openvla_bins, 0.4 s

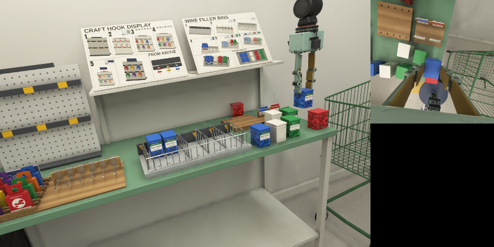R 559 -175 1054, 12 94 32, 93 -22 31, 55. Base. Camera 425, -12 -94 -32

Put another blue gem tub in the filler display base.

54 133 97 127 130 128 61 128 128 128
